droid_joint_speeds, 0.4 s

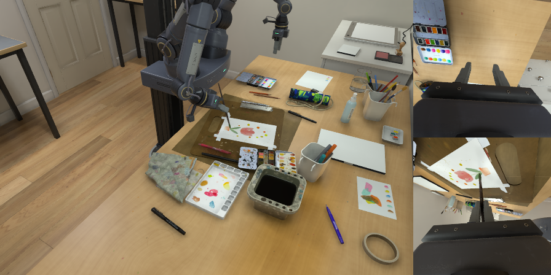R joints 8 42 -52 126 -102 -72 -20, 348 -272 835, 44 66 -61, -90 29 -34, 7. L joints -10 20 -41 118 -8 37 -22, 348 365 872, 0 0 -100, -2 100 0, 50. Torso joints 487. Base. Camera 745 -1110 1438, -39 67 -63, 87 50 1

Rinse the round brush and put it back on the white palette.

[-0.02, -0.02, -0.01, 0.01, -0.01, 0.01, 0.02, 1.00, 0.00, 0.00, 0.00, 0.00, 0.00, 0.00, 0.00, 0.55, 0.000, 0.000, 0.000, 0.000]
